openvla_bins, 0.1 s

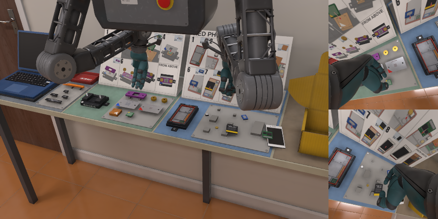R 224 -48 1195, -21 98 -4, 57 16 80, 12, tips 18 28 106, 18 66 107, 6 43 74, -10 40 66. L -101 -98 1318, -16 98 -10, -8 -12 -99, 15, tips 15 -32 124, 21 -62 126, 4 -62 125, -12 -63 122. Camera 743, -7 -84 -54

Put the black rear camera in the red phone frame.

128 130 134 146 124 120 31 128 128 128 128 128 128 128 128 128 128 128 128 128 128 128 128 128 128 40 128 128 128 128 128 128 128 128 128 128 128 128
